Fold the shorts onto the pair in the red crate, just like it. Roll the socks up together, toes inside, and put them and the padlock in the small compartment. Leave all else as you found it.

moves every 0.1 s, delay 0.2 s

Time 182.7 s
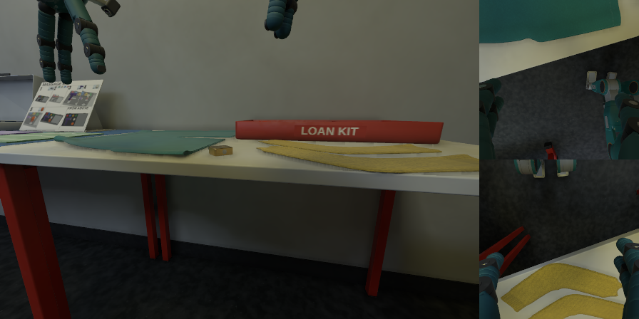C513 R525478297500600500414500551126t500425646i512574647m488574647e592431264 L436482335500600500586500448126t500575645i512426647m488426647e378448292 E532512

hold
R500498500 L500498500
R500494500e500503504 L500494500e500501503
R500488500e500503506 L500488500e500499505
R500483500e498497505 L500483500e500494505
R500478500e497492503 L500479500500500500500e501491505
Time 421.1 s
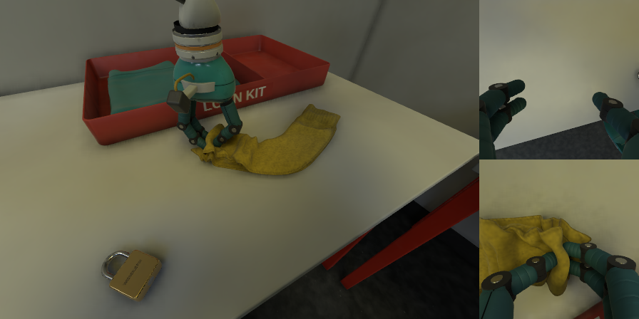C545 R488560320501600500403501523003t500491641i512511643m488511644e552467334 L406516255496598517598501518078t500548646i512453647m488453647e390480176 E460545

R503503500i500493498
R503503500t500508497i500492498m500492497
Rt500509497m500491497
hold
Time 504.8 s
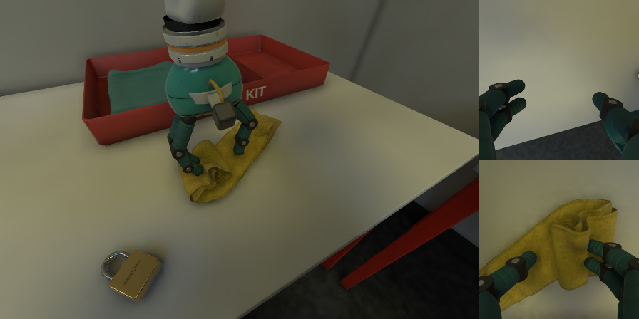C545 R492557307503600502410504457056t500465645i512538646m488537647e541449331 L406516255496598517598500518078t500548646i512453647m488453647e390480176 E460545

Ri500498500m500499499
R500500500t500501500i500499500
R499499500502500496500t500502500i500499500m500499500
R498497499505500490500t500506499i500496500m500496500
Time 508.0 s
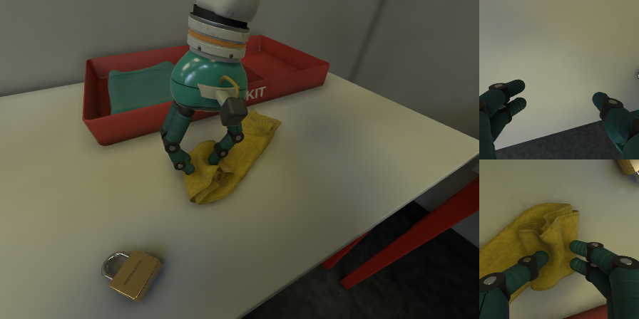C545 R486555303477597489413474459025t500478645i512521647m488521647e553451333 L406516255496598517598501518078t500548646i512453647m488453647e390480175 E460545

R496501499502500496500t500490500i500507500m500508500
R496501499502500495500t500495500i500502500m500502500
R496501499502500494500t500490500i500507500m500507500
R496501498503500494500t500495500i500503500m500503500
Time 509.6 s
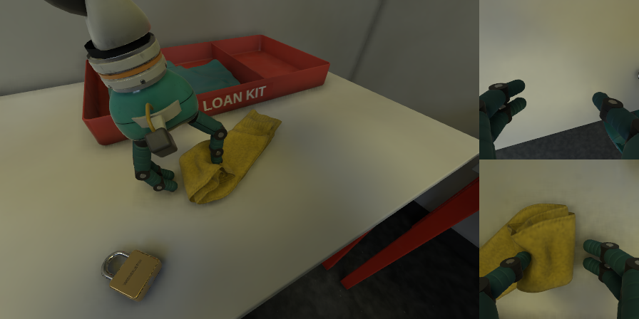C545 R482558302515598508411517458060t500459645i512536647m488536647e523452325 L406516255496598517598501518078t500548646i512453647m488453647e390480176 E460545

hold
Rt500502500
Ri500501500
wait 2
R499496500503500494500t500500501i500502499m500501500
R499492499505500488500t500501500i500501499
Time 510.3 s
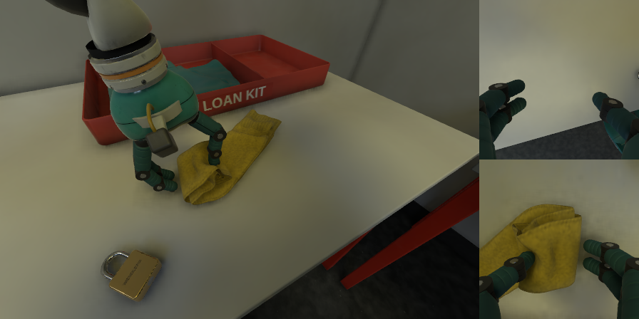C545 R482558302515599508411517458056t500463645i512536647m488536647e523452325 L406516255496598517598501518078t500548646i512453647m488453647e390480176 E460545

R498491497506500487500t500499500
R498492498505500489500t500502500i500497501m500497500
R497495498504500492500t500505499i500497500e483498488
R497498498502500495500t500503500i500497500
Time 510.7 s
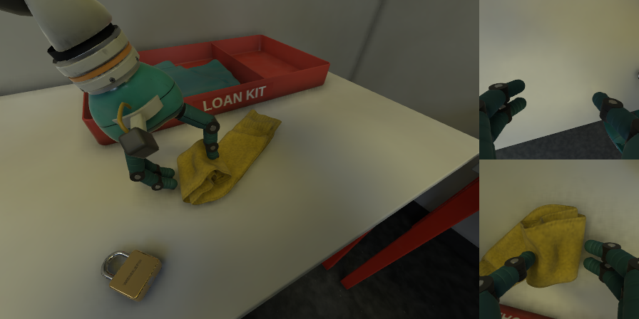C545 R482555301530594515415534459057t500463646i512537646m488537647e516451321 L406516255496598517598501518078t500548646i512453647m488453647e390480176 E460545

R497499499502500496500t500503500i500498500m500498500
R497499499502500497500t500507499i500494500m500494499
R497500499502500497500t500503500i500495500m500495500
R498501499i500499500m500499500
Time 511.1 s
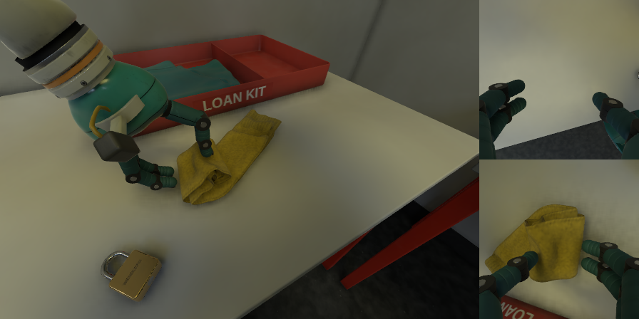C545 R481554301537591518418542461049t500467645i512534646m488533647e510452316 L406516255496598517598501518078t500548646i512453647m488453647e390480176 E460545

R499505499498500503500t500506499i500495499m500495499
R501508500496500509500t500504500i500495500m500495500
R503509502495500512500
R503509502494500512500t500501500i500499500m500499500
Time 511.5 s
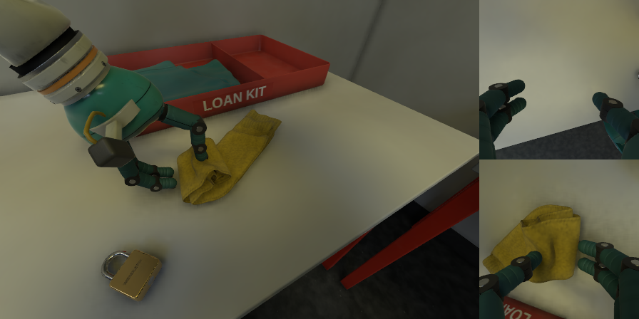C545 R480555300536592517417540461038t500473645i512529646m488528646e509453316 L406516255496598517598500518078t500548646i512453647m488453647e390480176 E460545

R502506501496500507500t500507498i500496499m500496499
R502502500t500504500i500496500m500496500
R501501500501500499500
R502501501501500498500t500502501i500497501m500497501
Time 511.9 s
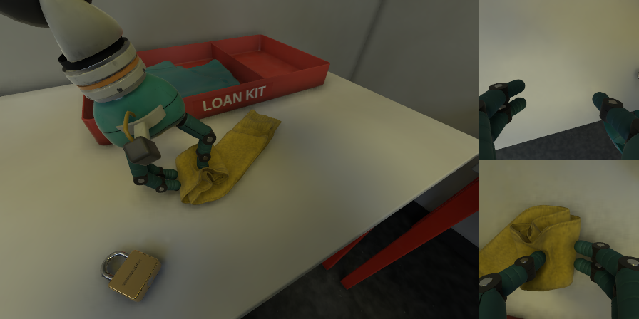C545 R480558301523597511413526459030t500477644i512524646m488524646e516453321 L406516255496598517598501518078t500548646i512453647m488453647e390480175 E460545

R502501501501500497500i500496501m500496501
R502500501501500497500t500504500i500496500m500496500
R502500501501500498500i500495500m500495500
R502500502501500498500t500505499i500495499m500495499
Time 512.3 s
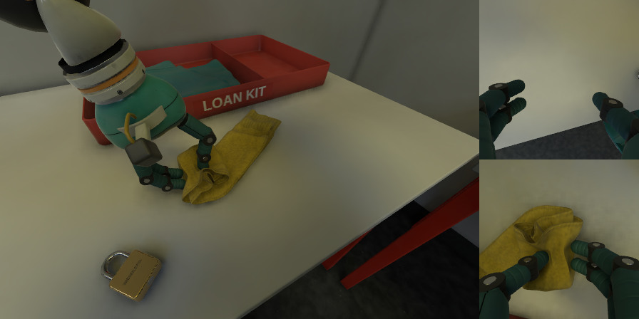C545 R481559301526596513414529459024t500480645i512521647m488520647e516453321 L406516255496598517598501518078t500548646i512453647m488453647e390480176 E460545

R502500501501500498500t500511496i500491497m500491497
R502500501501500498500t500515494i500488495m500488495
R502499501t500513495i500489496m500490496
Rm500492498
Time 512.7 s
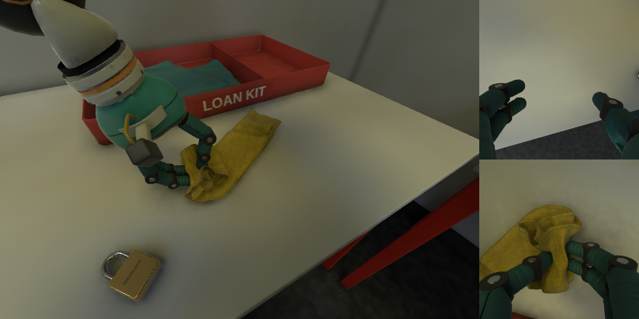C545 R482558302529595514415533460009t500487643i512514645m488513645e515453320 L406516255496598517598501518078t500548646i512453647m488453647e390480176 E460545

hold
hold
Rt500510496i500492497m500492497
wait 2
R501497500499499502500
R502494500497499505500m500491497e511490505
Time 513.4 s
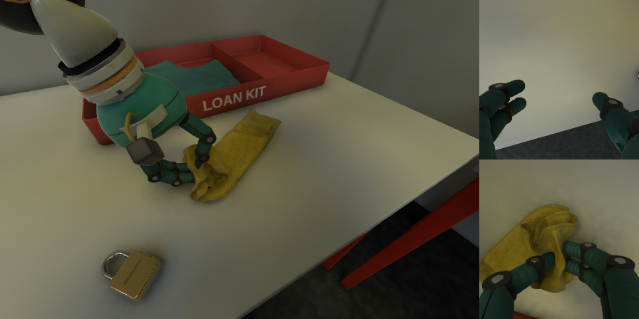C545 R483558302530594515415533460005t500489643i512512645m488511645e515453320 L406516255496598517598501518078t500548646i512453647m488453647e390480176 E460545

R502490501496499508500
R503488501495498510500t500510496
R504488502494497512500i500491497
R505489503493497513500
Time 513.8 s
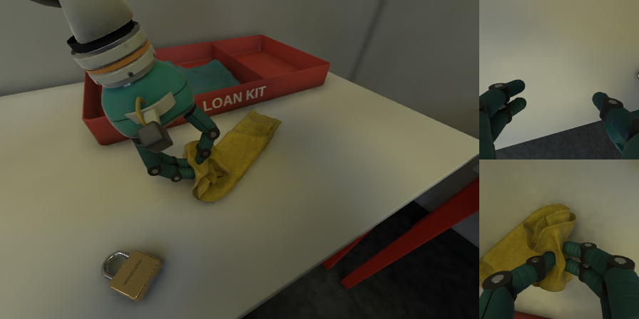C545 R483555302521597511413524457005t500490643i512512645m488511646e519450322 L406516255496598517598501518078t500548646i512453647m488453647e390480176 E460545

R506491503493496513500t500511496
R507493503493496513500i500490497m500490496
R508494504492496513500
R508494505492495512500t500511495i500489496m500489496
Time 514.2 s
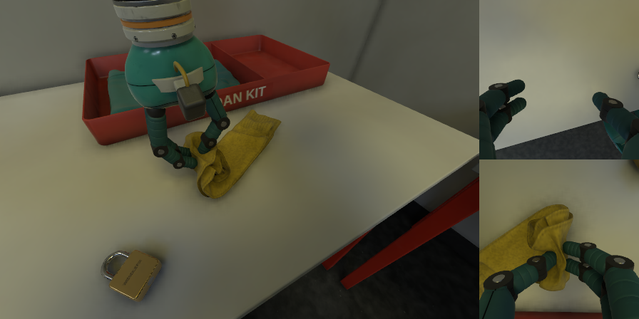C545 R485551303502600501413502451004t500490643i512512645m488511646e534446328 L406516255496598517598500518078t500548646i512453647m488453647e390480175 E460545

R509495505492495512500
R510497505492495512500
R511499505492495512500t500511495e538505502
R511501506491495512500e536506500
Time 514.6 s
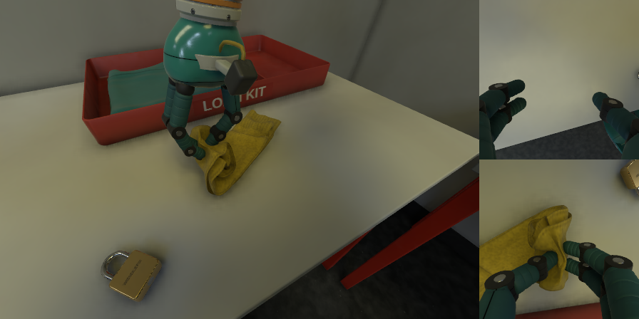C545 R488548305483598489418480446004t500491643i512512646m488511646e553446332 L406516255496598517598500518078t500548646i512453647m488453647e390480175 E460545

R511502508491494511500e535510499
R512502510491494511500i500489496
R514504510491494511500t500511495
R513505511492493511500m500488495
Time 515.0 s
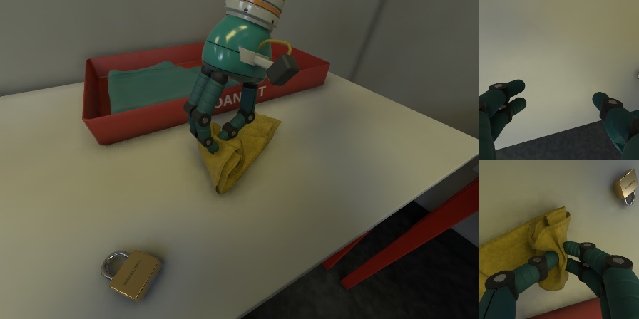C545 R493548308469591474428459444003t500491643i512512646m488511646e569449333 L406516255496598518598501518078t500548646i512453647m488453647e390480176 E460545

R513505512492493510500i500488495
R513505512492493509500
R512505512493494508500
R510506512494495506500
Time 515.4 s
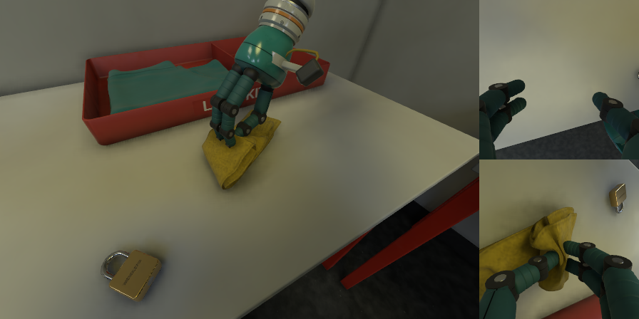C545 R498550312458581459441442444003t500492643i512512646m488511646e582458331 L406516255496598517598500518078t500548646i512453647m488453647e390480176 E460545

R507505510496496505500
R505503506497497503500
R503502503499498502500
R501501501500499501500t500511495
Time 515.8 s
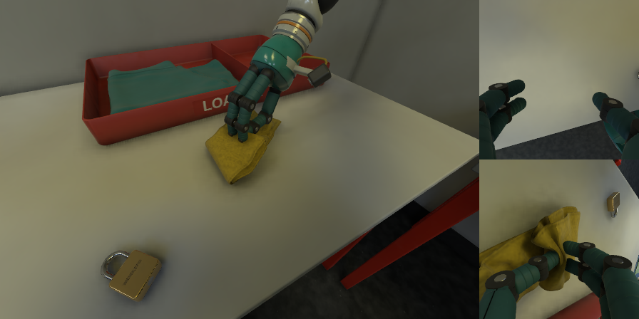C545 R502552317455574450450433445003t500492643i512511646m488511646e587465330 L406516255496598517598501518078t500548646i512453647m488453647e390480175 E460545

hold
R500500500
hold
R498500498
R496499496
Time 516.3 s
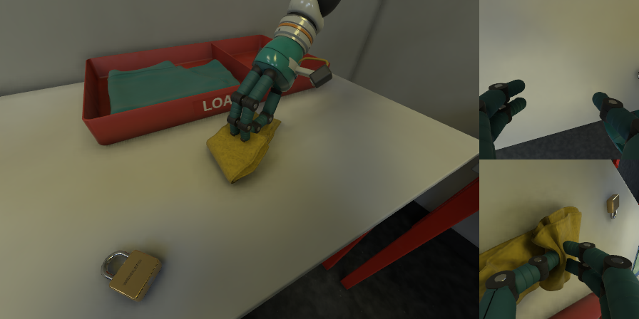C545 R503552317455573449452432445002t500492643i512511646m488511646e588466330 L406516255496598517598501518078t500548646i512453647m488453647e390480176 E460545

R495499494
R494500493
R494502494
R495503495
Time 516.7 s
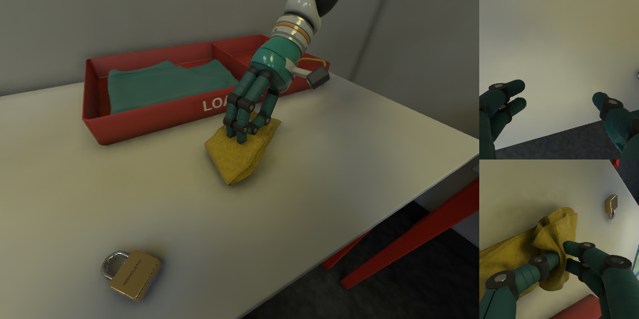C545 R501552315455573449451432445002t500492643i512511646m488511646e587466330 L406516255496598517598501518078t500548646i512453647m488453647e390480176 E460545

R497505496
R498506497501500499500e494499502
R499503500504500496500t500509496i500490496m500490496
R500500501507500493500t500508497
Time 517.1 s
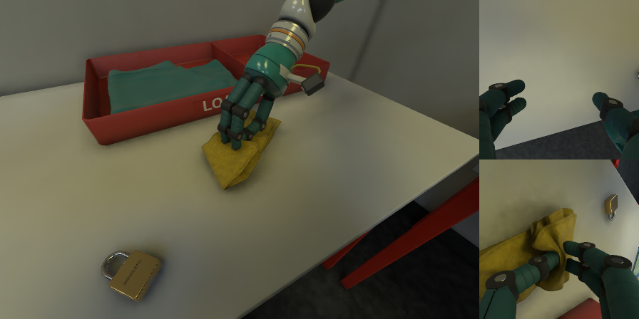C545 R499554313455573449451432445002t500492643i512511646m488511646e586467331 L406516255496598517598501518078t500548646i512453647m488453647e390480176 E460545

R501499500509500492500t500506498i500492497m500493497
R501499500509500492500t500499501i500498499m500498499
R500499501509500492500t500495502i500501500m500502500
R500499501510500491500t500493501i500503500m500504500
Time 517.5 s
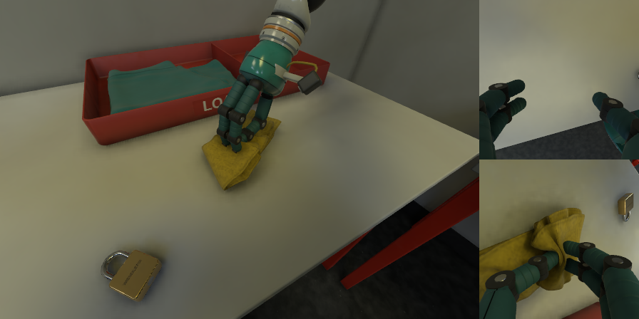C545 R499554313462582458445443438003t500491644i512512646m488511646e582462332 L406516255496598517598501518078t500548646i512453647m488453647e390480176 E460545

R501499501509500491500t500493501i500504500m500504500e482483502
R501499501509500492500t500494500i500504500m500504500
R501500501509500492500t500497500i500503500
R502501501509500491500t500497500i500504500m500504500
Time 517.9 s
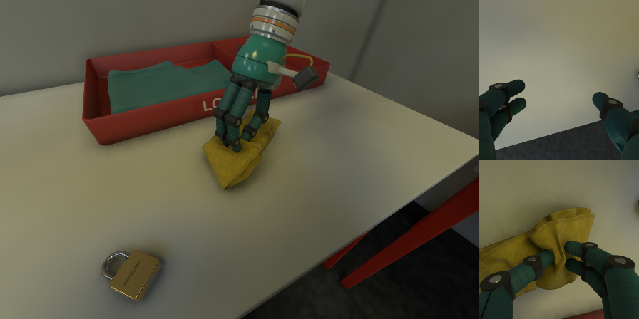C545 R500554314473592470439460432014t500483645i512515646m488515646e576455333 L406516255496598517598501518078t500548646i512453647m488453647e390480176 E460545

R501500502509500492500
R501499502509500492500t500496500i500504500m500504500
R501500502509500492500i500503500m500503500
R502501502508500493500t500496500i500504500m500504500
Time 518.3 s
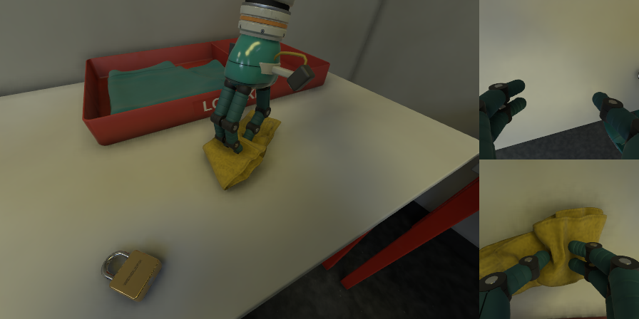C545 R501554315485597483435477427022t500480645i512519647m488519646e569450333 L406516255496598517598501518078t500548646i512453647m488453647e390480176 E460545

R502501502507500494500t500497500
R502500502506500494500t500496500i500504500m500504500e485494499
R502500502505500495500m500503500
R501501502505500496500
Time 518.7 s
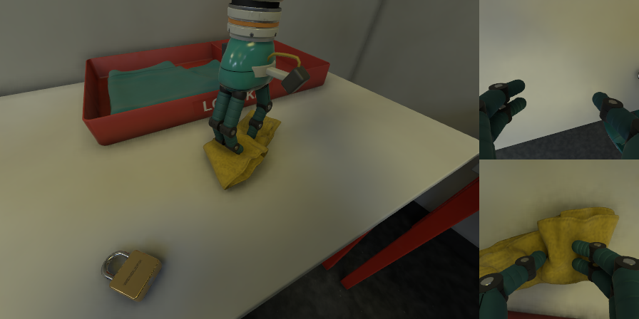C545 R502554316495600495434493425030t500476645i512523647m488523647e562448333 L406516255496598517598501518078t500548646i512453647m488453647e390480176 E460545

Ri500501500
R500500500501500499500m500501500
hold
hold
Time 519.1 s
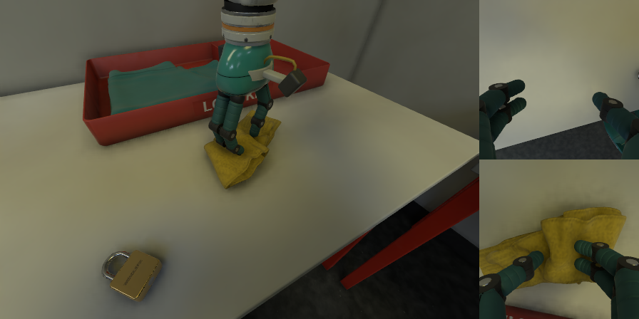C545 R502555317500600500434500425035t500473645i512526647m488526647e557447333 L406516255496598517598500518078t500548646i512453647m488453647e390480176 E460545

R500498500501501499500t500499500i500501500m500501500
R500495500502501498500t500497500i500503500m500503500
R499492499503501497500
R497491498503501497500t500497500i500503500m500503500
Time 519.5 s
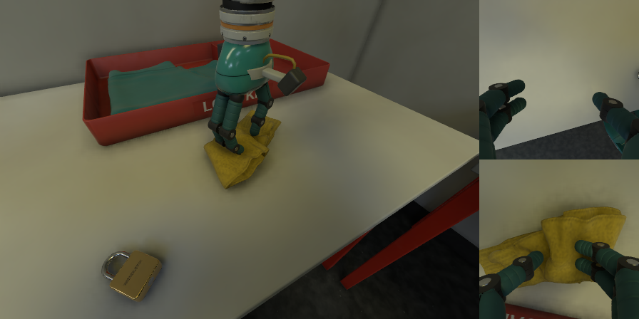C545 R503554317501600502433502426037t500473645i512526647m488527647e557447332 L406516255496598517598501518078t500548646i512453647m488453647e390480175 E460545

R496492497503503497500t500498500
R494494495502505498500t500497500i500503500m500503500
R491495493502505498500
R489496492502506498500t500497500i500503500m500503500
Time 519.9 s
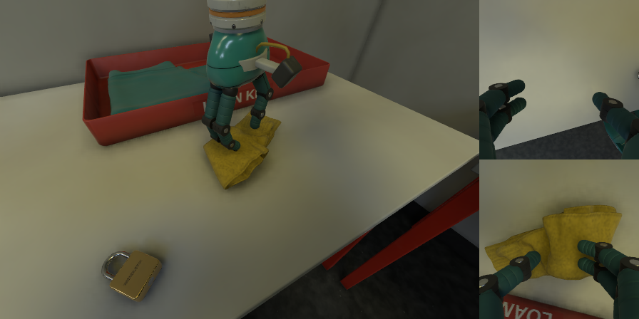C545 R501551316505600506431508428043t500469645i512529647m488530647e553444332 L406516255496598517598501518078t500548646i512453647m488453647e390480175 E460545

R489498491501506498500
R490501491501505498500t500497500i500503500m500502500
R490503491502505498500t500498500m500502500
R490505491502505498500t500498500i500502500m500502500e478502496
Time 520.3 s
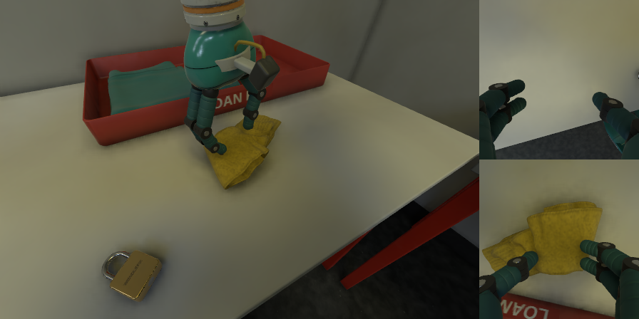C545 R497549313509599507425511435049t500466645i512532647m488533647e547444331 L406516255496598517598501518078t500548646i512453647m488453647e390480176 E460545

R491507492502504498500
R492508494502503498500i500501500
R495509496502502498500
R497510498501501498500
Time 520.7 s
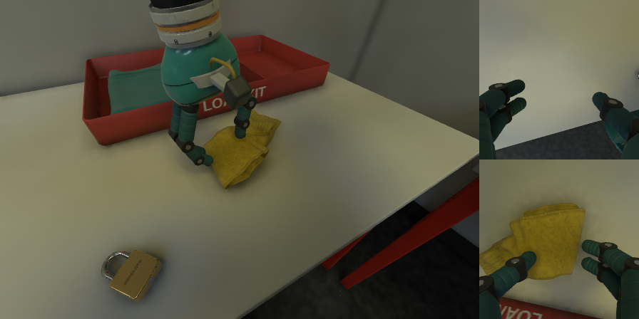C545 R493552309512599510422516440053t500465645i512534647m488534647e538445329 L406516255496598517598501518078t500548646i512453647m488453647e390480176 E460545

R499511499501500498500
R499510499
R499509499501500499500
R500507500
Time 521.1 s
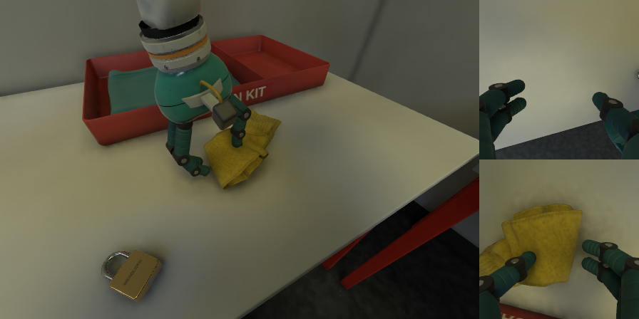C545 R492556308516598512421520442053t500464645i512534647m488534647e533448328 L406516255496598517598501518078t500548646i512453647m488453647e390480176 E460545

hold
R500501500
hold
Rt500499500
Rt500500501
Rt500505500i500496500m500497500
R502501501501500499500t500503500i500497500
R502501502t500503500
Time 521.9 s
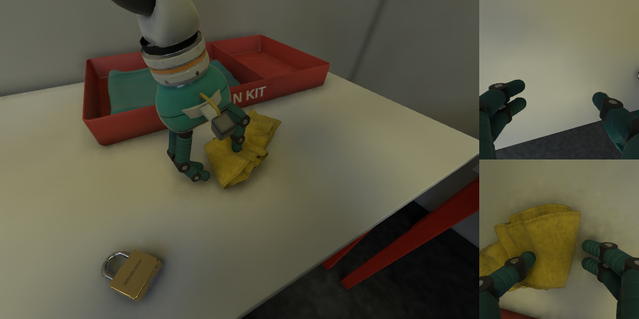C545 R492558308516598512421521442054t500464646i512534647m488534647e531451328 L406516255496598517598501518078t500548646i512453647m488453647e390480176 E460545

R502501502501500499500t500508498i500494499m500493499
R502500502t500514497i500490498m500489498
R502500501501500499500t500513497i500489498m500489498
R502500501501500498500t500514496i500488497m500488497
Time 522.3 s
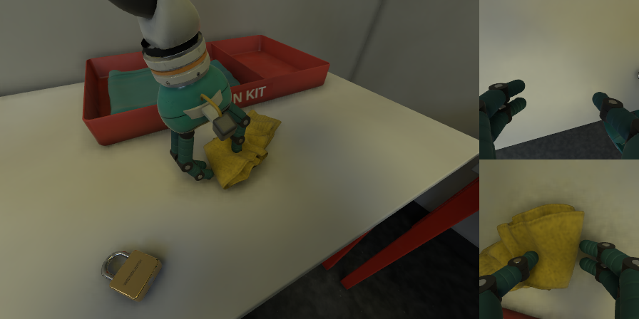C545 R493559309518597514422522442045t500469645i512531647m488531646e530451328 L406516255496598517598501518078t500548646i512453647m488453647e390480176 E460545

R501501501501500498500t500512497i500489498m500490498
R501501502501500498500t500509498m500492499
R502500502502500498500t500506499i500494499m500494499
R502500501502500498500t500504500i500496500m500496500
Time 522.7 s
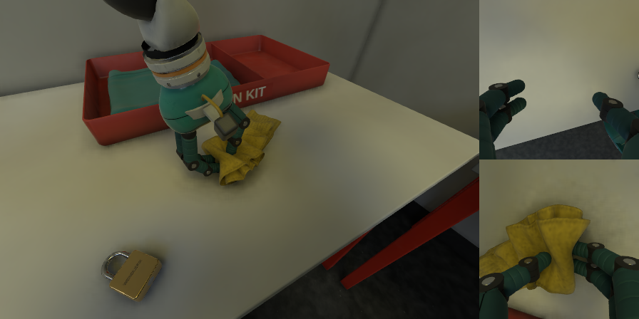C545 R493558309520597515422525442016t500484641i512517644m488517644e529451327 L406516255496598517598501518078t500548646i512453647m488453647e390480176 E460545

R502501501502500498500t500504500i500496500m500496500
R502501501501500498500
R502500502501500498500t500506498i500495499m500494499
R503500502501500498500t500509497i500493498m500493498
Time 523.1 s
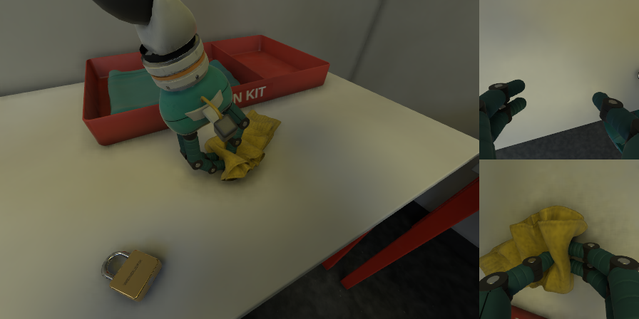C545 R494558310523596518423529443011t500486642i512514644m488515644e528451327 L406516255496598517598501518078t500548646i512453647m488453647e390480176 E460545

R502500502502501498500i500493498m500492498
R502500501502501498500t500510497i500493498m500492498
R502499501502500498500t500510496i500492498
Rt500511496m500491497
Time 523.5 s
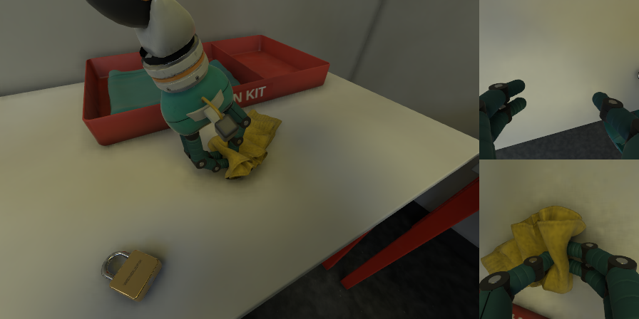C545 R495558310526595520424532444009t500487643i512513644m488513645e527451326 L406516255496598517598501518078t500548646i512453647m488453647e390480176 E460545

R501500501500500499500i500491497
hold
Rt500512495i500491497m500491497
R500500500
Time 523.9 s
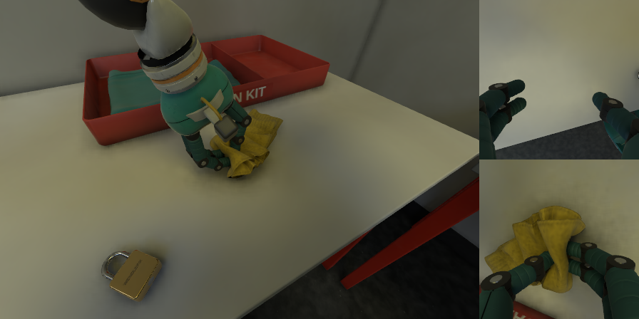C545 R496558311528594521424535445008t500487644i512512645m488512645e526451326 L406516255496598517598501518078t500548646i512453647m488453647e390480176 E460545

hold
Rm500490497
R500497501499499502500
R501494501497499504500
R502491501495498507500i500491497e520489506
R502489501493498509500
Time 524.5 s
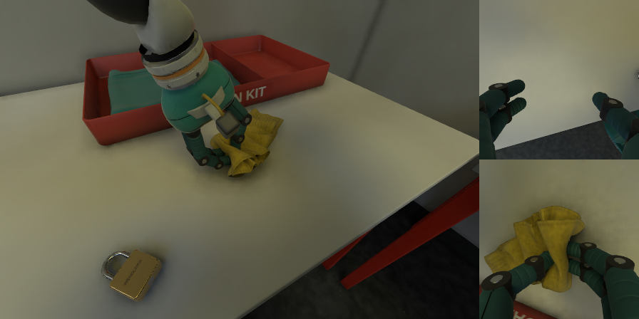C545 R496557311526594520424533444008t500487644i512512645m488512646e527450326 L406516255496598517598500518078t500548646i512453647m488453647e390480176 E460545

R503489502492497510500i500490497
R504489503491497512500t500513495m500490496
R504491503490497512500i500490496
R504493503490496511500m500489496
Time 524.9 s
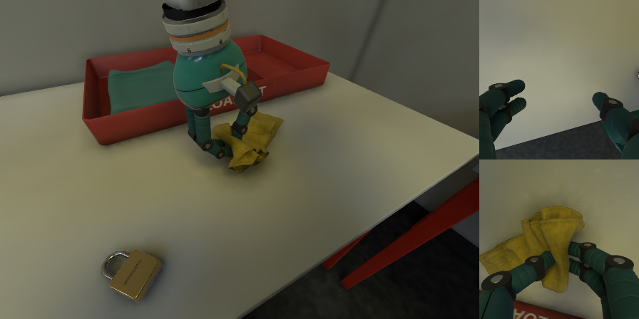C545 R497552312512599510423516438007t500488644i512512646m488512646e538445329 L406516255496598517598500518078t500548646i512453647m488453647e390480176 E460545

R505494504490495510500i500489496
R505494505490496511500
R506496506490496511500
R506497506490495511500t500513494m500488495
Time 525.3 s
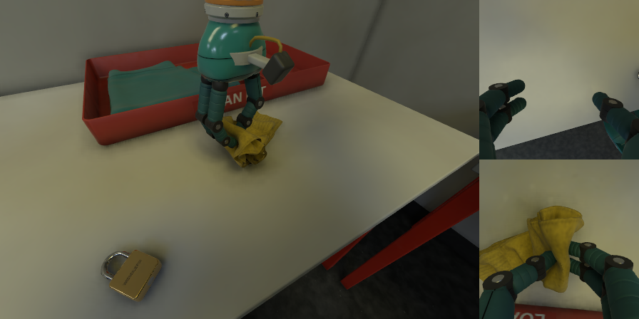C545 R498549313495600495426493433007t500489644i512512646m488513646e556445332 L406516255496598517598500518078t500548646i512453647m488453647e390480175 E460545

R507498507489495510500i500488495
R507499509489495510500
R508502510490494510500
R508503512490493509500
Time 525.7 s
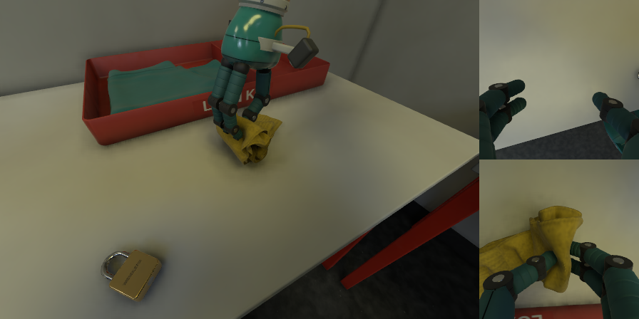C545 R500548315481596479433471431007t500489644i512513646m488513646e571448332 L406516255496598517598500518078t500548646i512453647m488453647e390480176 E460545

R509504514490493509500t500512495
R510505516489493509500
R510506516490493509500
R509505516491493508500
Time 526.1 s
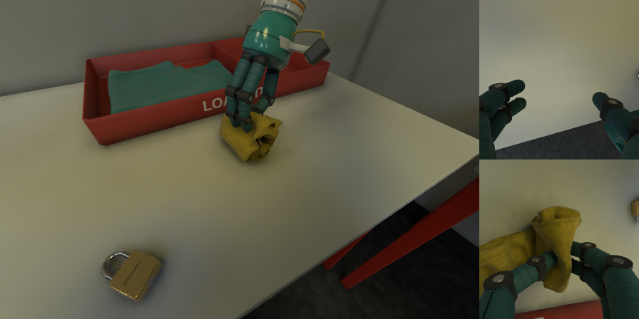C545 R504549321471588462445452431006t500489644i512513646m488513646e581454331 L406516255496598517598500518078t500548646i512453647m488453647e390480175 E460545

R507505515492494506500e497514502
R506505513493494505500
R505505511494495504500
R504504508496497503500
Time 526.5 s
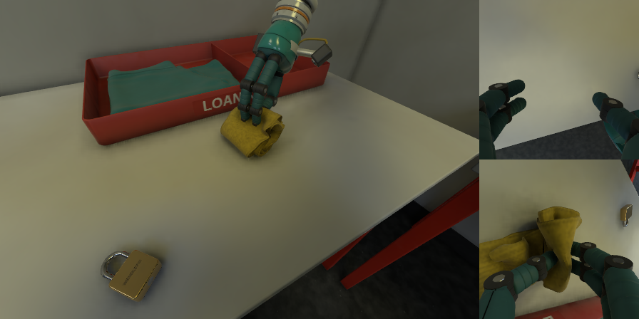C545 R507551327466578448457438434006t500490644i512513646m488513646e583461331 L406516255496598517598501518078t500548646i512453647m488453647e390480176 E460545

R502502504
hold
hold
hold
